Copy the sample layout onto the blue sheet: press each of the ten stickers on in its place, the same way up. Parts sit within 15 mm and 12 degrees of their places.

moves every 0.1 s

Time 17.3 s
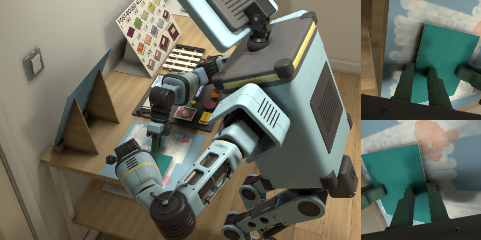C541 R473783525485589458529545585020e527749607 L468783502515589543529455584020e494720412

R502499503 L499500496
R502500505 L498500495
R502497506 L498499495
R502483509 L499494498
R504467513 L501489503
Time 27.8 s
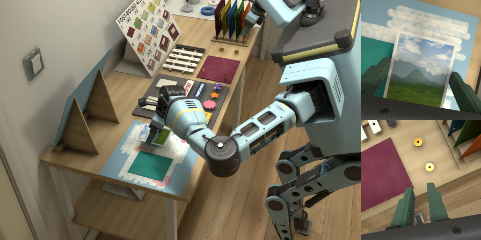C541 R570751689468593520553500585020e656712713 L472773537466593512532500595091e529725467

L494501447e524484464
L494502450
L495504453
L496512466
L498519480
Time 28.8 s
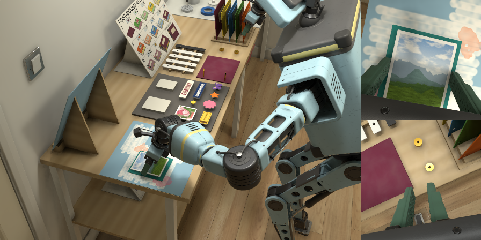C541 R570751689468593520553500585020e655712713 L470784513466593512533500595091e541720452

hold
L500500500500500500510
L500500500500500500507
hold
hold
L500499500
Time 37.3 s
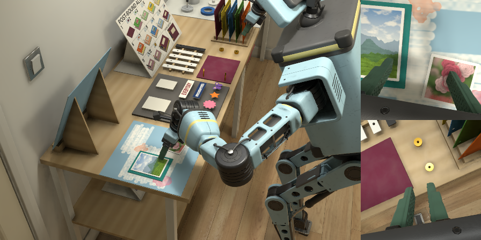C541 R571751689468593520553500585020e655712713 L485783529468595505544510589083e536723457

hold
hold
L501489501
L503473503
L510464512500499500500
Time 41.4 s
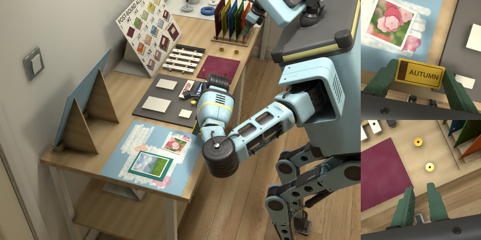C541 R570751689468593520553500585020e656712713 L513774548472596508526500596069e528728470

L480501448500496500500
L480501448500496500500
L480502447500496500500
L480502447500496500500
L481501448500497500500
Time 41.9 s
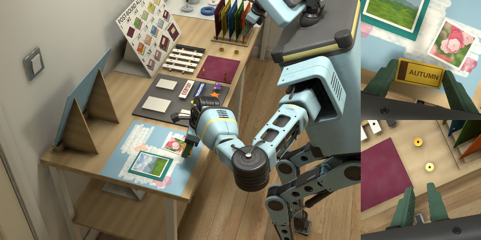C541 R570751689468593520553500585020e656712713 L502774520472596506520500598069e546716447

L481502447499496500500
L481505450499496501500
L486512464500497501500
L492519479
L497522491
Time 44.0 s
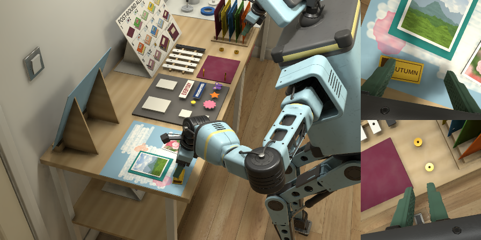C541 R570751689468593520553500585020e656712713 L496781509472596510515494599076e554711441

L501505515
L501508505
L500508500
L500507500
hold
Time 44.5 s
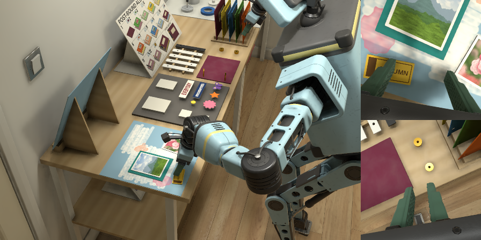C541 R571751689468593520553500585020e656712713 L496784511471595510515494599076e552714442

hold
L501488501
L502470504
L507463518501501500500
L515471533500502501500e483503512
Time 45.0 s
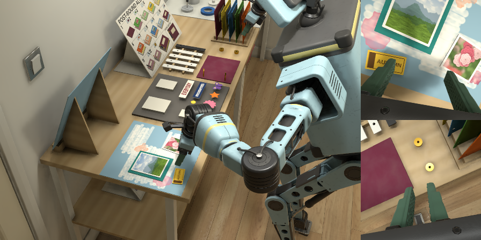C541 R570751689468593520553500585020e655712713 L498772517472595511516493598076e551712443

L519485545499503501500
L520496549499503501500
L521501551499503501500
L521501551499503501500
L522502552499504501500
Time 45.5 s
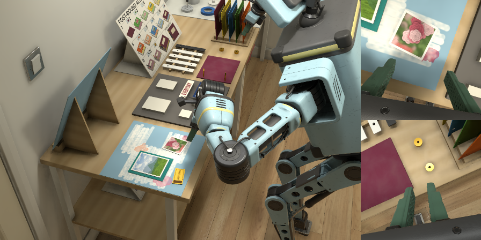C541 R570751689468593520553500585020e655712713 L509770543471595511522496598076e535722458

L522502552499504501500
L522502551499503501500e471517554
L521502550499503501500e475513557
L522502551499503501500
L522501551499503501500
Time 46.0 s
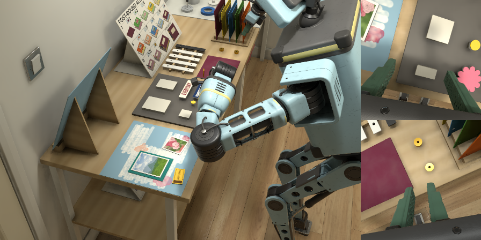C541 R570751689468593520553500585020e655712713 L520771571469595510528498596076e520732488

L522501550499503501500e487502559
L520502547499503501500e490494555
L516501539500503501500e494491545
L513501529500502500500e496487533
L507500515e497489518
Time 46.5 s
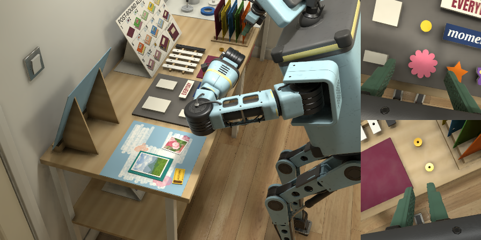C541 R570751689468593520553500585020e655712713 L529772591468594510532500595076e515729515

L502500505
hold
hold
hold
hold
L498506501500500500484
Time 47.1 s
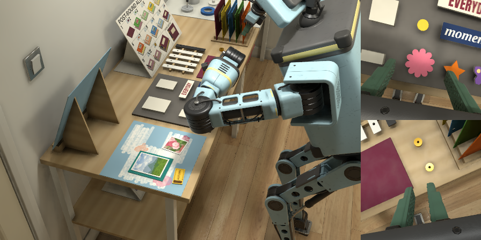C541 R570751689468593520553500585020e655712713 L529772592468594511532500595076e515728516

L495513501
L494516501
L495515501
L496512502
L497509501
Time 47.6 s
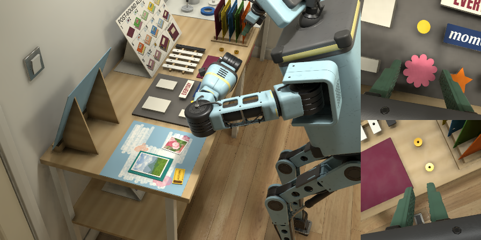C541 R570751689468593520553500585020e655712713 L526779593469594510532500595060e515731515

hold
hold
L500500500
hold
L500501500500500500483
hold
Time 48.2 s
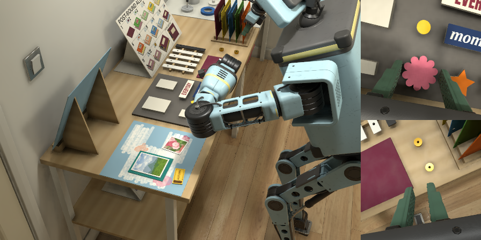C541 R570751689468593520553500585020e655712713 L526780593468594511532500595051e516732515

L500500500
hold
L500498500
L498488498
L494479494
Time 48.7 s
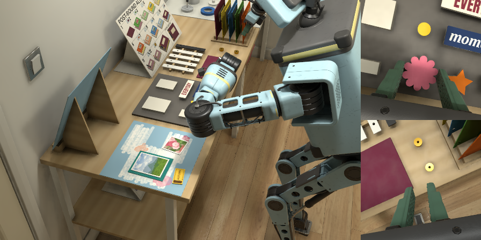C541 R570751689468593520553500585020e655712713 L525777592468594511532500595050e515731515

L483481484
L471490474
L464497467
L461500465
L460501463
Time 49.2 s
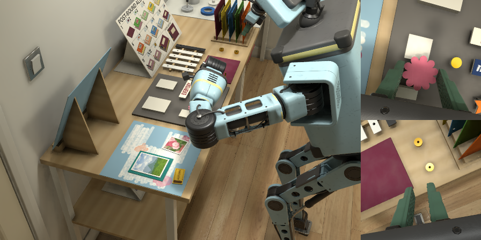C541 R570751689468593520553500585020e655712713 L509773577469594511532500595050e516725497

L461501463
L461500463500500501500
L461501464
L460501463e512490469
L461501464e511490474
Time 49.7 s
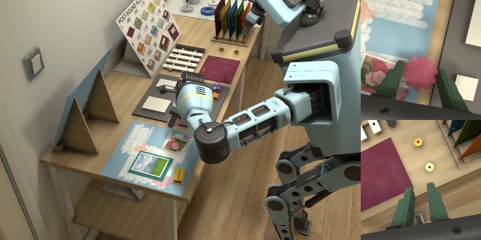C541 R570751689468593520553500585020e656712713 L488774556468594511532500595050e522721477

L460501463
L461501464
L461500463
L461501464
L460501463
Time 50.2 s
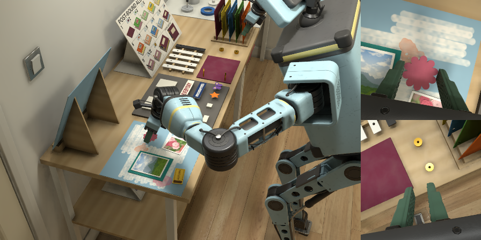C541 R570751689468593520553500585020e656712713 L467774537469594511532500595050e527718467

L461501464
L461501463
L461501463
L462502465e497497504
L465505468
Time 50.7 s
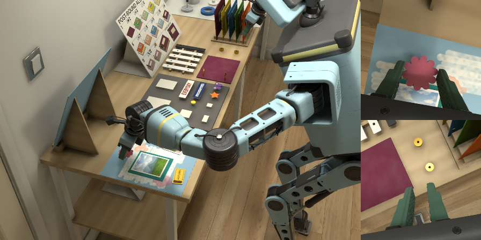C541 R570751689468593520553500585020e655712713 L446775517469594511532499595050e527718467

L475512476
L486519487
L493521495
L498519498
L500512500
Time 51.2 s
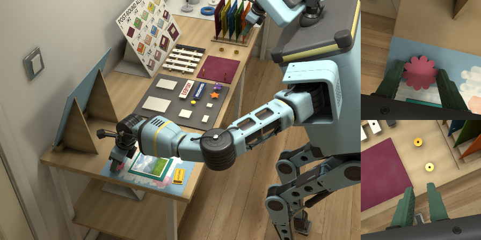C541 R570751689468593520553500585020e655712713 L441785512468594511532500595050e525721470

hold
hold
hold
L500500501500500500510
L500500500500500500507
hold
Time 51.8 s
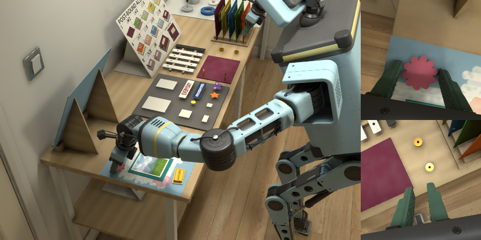C541 R570751689468593520553500585020e655712713 L441785512468594511532500595057e525721470

hold
L500497500
L500492500
L502490509502500499500
L506494525506501497500
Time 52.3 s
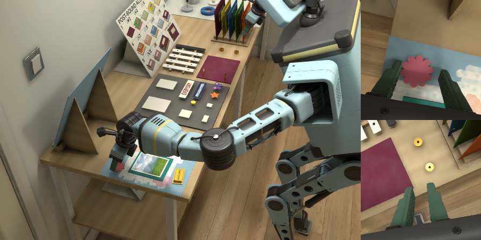C541 R570751689468593520553500585020e655712713 L441782514469594513532497595057e525721470

L506500529507501497500
L503506516504500499500
L501508504
L500507499
L500506499
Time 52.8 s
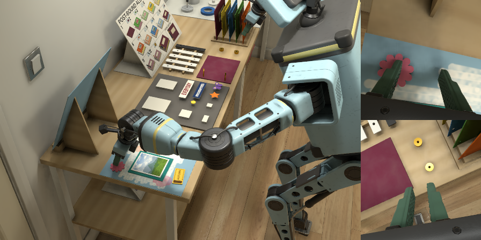C541 R571751689468593520553500585020e655712713 L443784521470594518532492594057e525722472

hold
hold
L501487500501500499500
L504469503e499485495
L514461514500500500500
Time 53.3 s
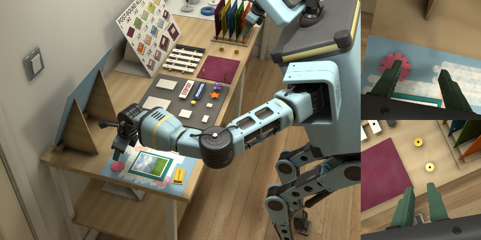C541 R570751689468593520553500585020e655712713 L444775522471594518532492594057e525720471

L527470525
L535484533
L539496537499500499500
L541501539
L541502539499500499500
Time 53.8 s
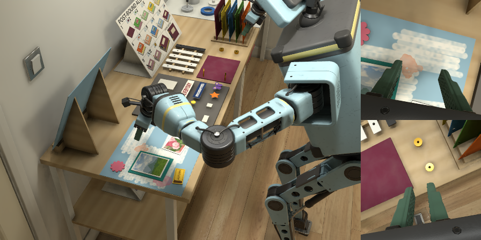C541 R570751689468593520553500585020e655712713 L463770541471594517532493594057e525717469

L541502539498500499500e493500512
L541502539
L541501539499500500500
L541502539
L541501539499500499500
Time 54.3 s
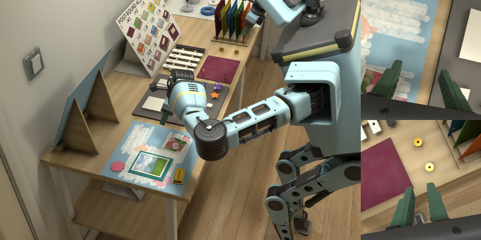C541 R570751689468593520553500585020e655712713 L485771562471595514532495595057e521719478

L541502539498500499500
L541502539e488503535
L541501539
L540501538499500499500
L541502539
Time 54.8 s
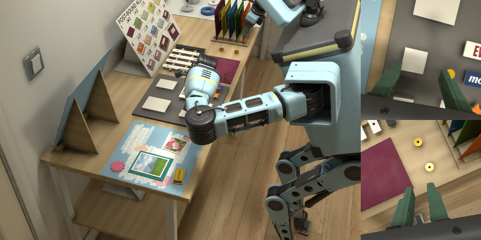C541 R570751689468593520553500585020e655712713 L507771583472595512532497595057e515722497

L541502539498500500500
L541501538
L540501538499501499500
L538501536499500499500
L532501530499500500500
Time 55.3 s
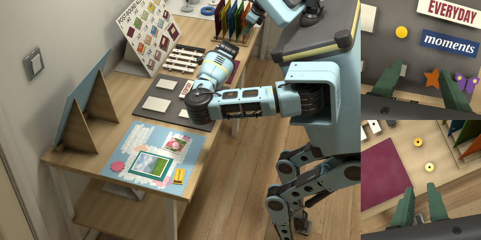C541 R570751689468593520553500585020e655712713 L528772603472596510532500595057e515725524

L524501523
L514501512
L504500504
L500500500
hold
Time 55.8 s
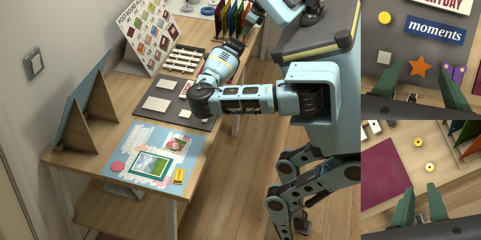C541 R570751689468593520553500585020e655712713 L533772608472596509532500595057e516726533

L500501500500500499494
L497510501
L494519502500500500500
L494521502
L495516501
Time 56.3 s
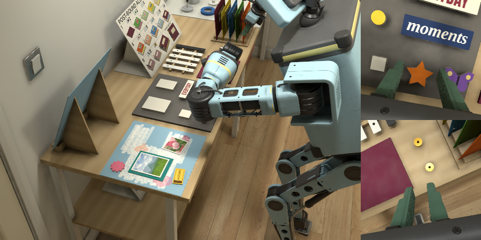C541 R570751689468593520553500585020e655712713 L531779608473596509532500595051e517729532

L497509500
L499503500
hold
hold
L500500500500500500484
hold
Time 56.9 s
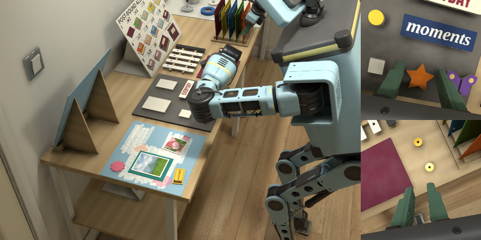C541 R570751689468593520553500585020e655712713 L530781609473596509532500595043e517730532

hold
hold
L499494499
L499483496
L495479486500500500504
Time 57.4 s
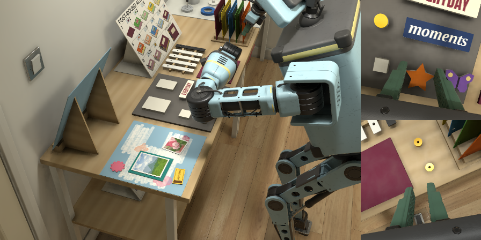C541 R570751689468593520553500585020e655712713 L530776607472596510532500595042e517729531

L490486470
L486495458
L485500452e495494449
L484501450
L484501451
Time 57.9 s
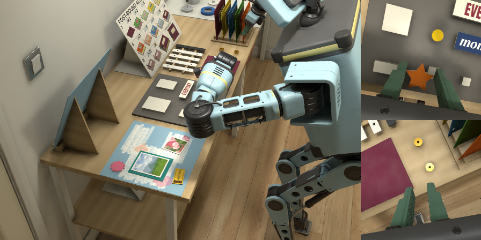C541 R570751689468593520553500585020e656712713 L523774584472596510532500595042e514725508

L484502450
L483502449
L483502450
L483502450
L484502451
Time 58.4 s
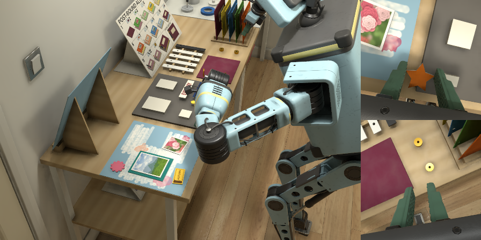C541 R570751689468593520553500585020e656712713 L514775556473596509532500595042e522722477

L484504452
L487509460
L492517474
L496521487
L498521496
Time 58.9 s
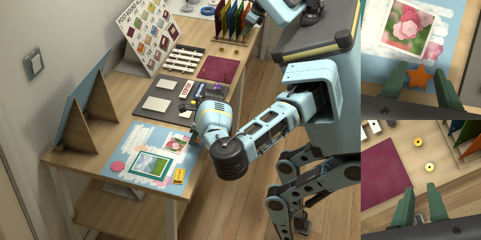C541 R570751689468593520553500585020e656712713 L509782541473596509532500595042e532720460

L499515499
L500507500
L500501501500500501500
hold
hold
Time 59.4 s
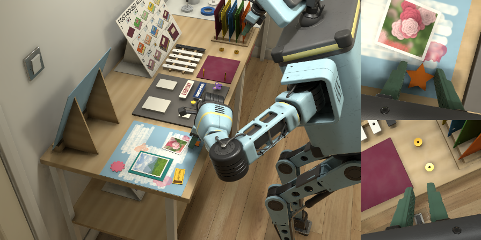C541 R570751689468593520553500585020e656712713 L509785541472596509532500595042e533722461

L500500500500500500521
hold
hold
hold
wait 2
L500498500
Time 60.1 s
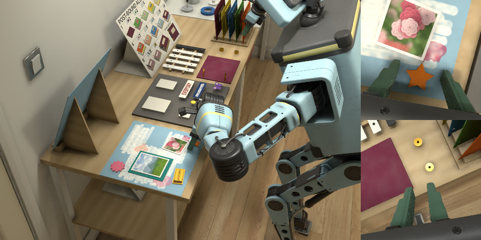C541 R570751689468593520553500585020e655712713 L509785541472596509532500595063e533722461

L500492500
L498490495499500500500
L495492487497500501500e503490493
L494497481495500501500
L493500479495500502500
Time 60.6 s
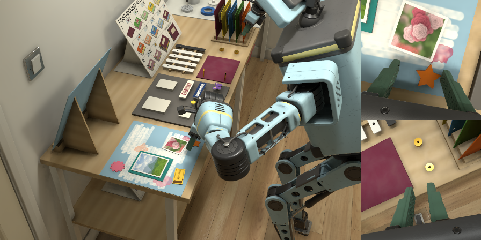C541 R570751689468593520553500585020e655712713 L508782537471596505532504595063e534719458

L494504483496500501500
L497507492
L499508498
L500507500
L500507500
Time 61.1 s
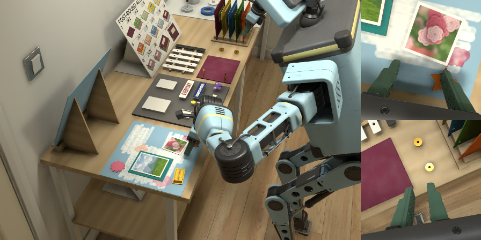C541 R571751689468593520553500585020e655712713 L506784532470595503532507594063e536718456

hold
hold
L501489501
L502472504
L505464518
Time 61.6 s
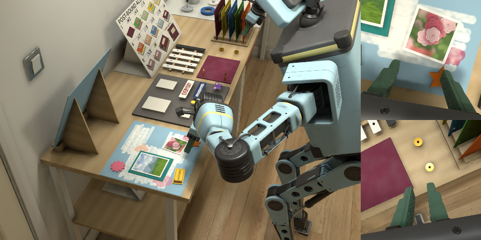C541 R570751689468593520553500585020e655712713 L506778533471596503532507594063e535717456

L511470532500501501500
L515483543501502500500
L516495549501502500500e471507545
L518501552501502500500e472509551
L517502551502502500500e477509552
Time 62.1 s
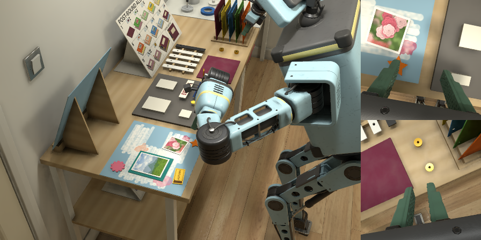C541 R570751689468593520553500585020e655712713 L514770556470595505535506594063e522719476

L518502551502502500500e480508552
L517501551502502500500
L517501551501502500500
L518502551501502500500
L518502550502502500500
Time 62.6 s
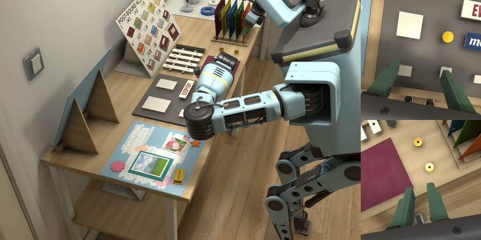C541 R570751689468593520553500585020e655712713 L523771583470595508538504592063e514723506

L517501551502503500500
L517501552502503500500
L517501551502502500500
L517501549502502500500
L516501546502502500500
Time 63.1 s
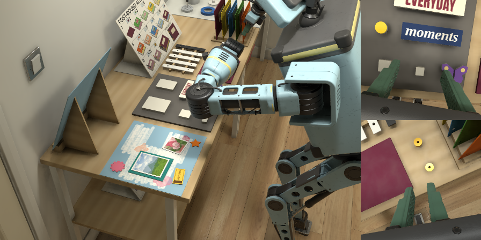C541 R570751689468593520553500585020e655712713 L532772611471595512542502591063e516725534

L513501538
L510500528501501500500
L506500515501501500500
L502500505
hold
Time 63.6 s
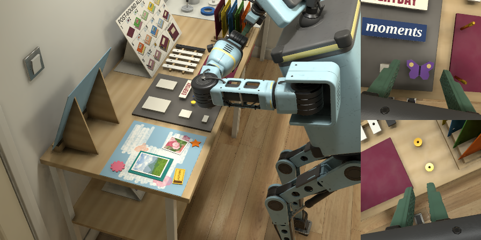C541 R570751689468593520553500585020e655712713 L536772623471595514543500590063e521725546

hold
hold
hold
L496510501
L493519503
L493520503
